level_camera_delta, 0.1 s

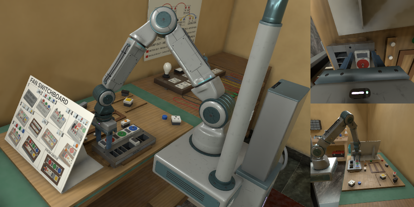R -148 692 874, 0 100 -1, -75 1 67, 57. Base. Camera 1578, 5 48 87, 99 -10 0

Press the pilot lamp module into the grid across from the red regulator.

R501488500500502500500 B500500500
